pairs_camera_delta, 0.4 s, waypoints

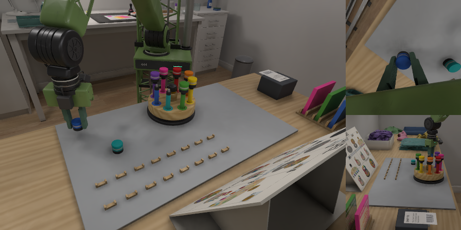R -286 37 626, -5 82 57, 100 1 8, 30. Base. Camera 442, 6 -82 -57

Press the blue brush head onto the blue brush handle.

position x=+120 y=-96 z=+7 rotation rx=+0.1 ry=+0.0 rz=+0.0 grip=-30
